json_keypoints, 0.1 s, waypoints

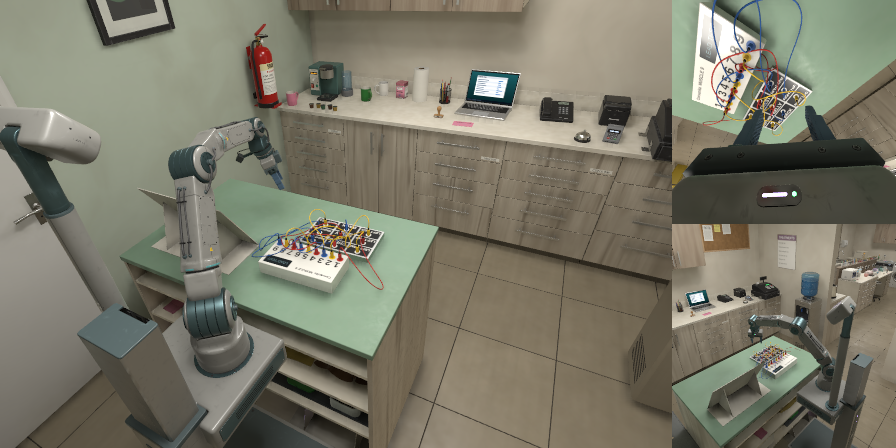R 632 174 286, 19 -22 -96, 77 64 0, 60. Base. Camera -371 -651 996, 70 42 -58, 47 -88 -6
{"arm": {"points": [608.7, 200.7, 401.2, 601.0, 148.3, 286.3, 662.4, 199.9, 286.6]}, "base": [0.0, 0.0, 0.000]}

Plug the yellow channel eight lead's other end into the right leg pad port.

{"done": true}
